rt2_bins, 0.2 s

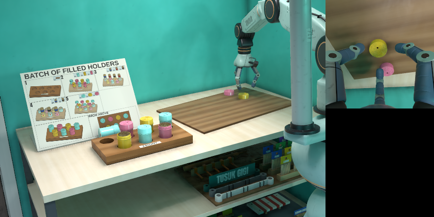R 653 -156 77, -1 0 -100, 55 83 0, 68, tips 0 -42 147, 36 21 147, -36 21 146. Base. Camera -816 958 602, 86 -40 -33, -44 -90 -5

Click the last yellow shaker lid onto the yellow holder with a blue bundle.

0 129 124 113 128 128 128 133 128 128 128 128 128 128 128 128 128 128 128 128
